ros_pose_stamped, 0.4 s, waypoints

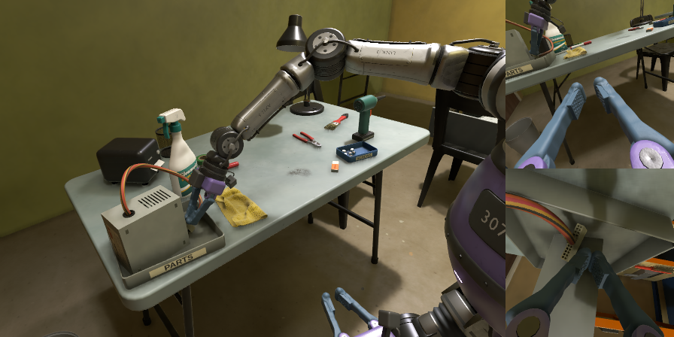R 709 -277 60, 51 27 -82, -45 89 0, 0. L 420 -34 4, 26 -96 3, -96 -26 0, 14. Camera 582 389 548, -5 -88 -48, -99 9 -7
right_pose: {position: {x: 0.7086, y: -0.2769, z: 0.0595}, orientation: {x: -0.222, y: 0.927, z: 0.073, w: 0.294}}
right_gripper: {position: 0.0000}
left_pose: {position: {x: 0.4204, y: -0.0342, z: 0.0042}, orientation: {x: 0.553, y: -0.421, z: 0.571, w: 0.437}}
left_gripper: {position: 0.0136}

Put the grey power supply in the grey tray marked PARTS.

right_pose: {position: {x: 0.7051, y: -0.2787, z: 0.0709}, orientation: {x: -0.226, y: 0.926, z: 0.068, w: 0.295}}
right_gripper: {position: 0.0400}
left_pose: {position: {x: 0.4205, y: -0.0342, z: 0.0042}, orientation: {x: 0.554, y: -0.421, z: 0.569, w: 0.439}}
